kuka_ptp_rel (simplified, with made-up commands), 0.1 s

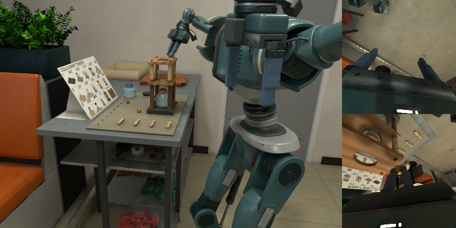R joints 105 141 -75 115 -69 95 134, 156 -545 335, 48 17 -86, -41 91 -5, 19. L joints 26 118 -6 115 122 -98 20, 290 420 413, 0 0 -100, 0 100 0, 110. Torso joints 456. Base. Camera 546 840 534, -26 -90 -34, -96 27 2

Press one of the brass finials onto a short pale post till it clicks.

R: PTP_REL {A1 0.29, A2 0.54, A3 -0.72, A4 0.06, A5 -0.25, A6 -0.54, A7 0.47}
R: GRIP(0.1)
L: PTP_REL {A1 0.15, A2 -0.03, A3 -0.16, A4 0.09, A5 -0.05, A6 0.03, A7 0.01}
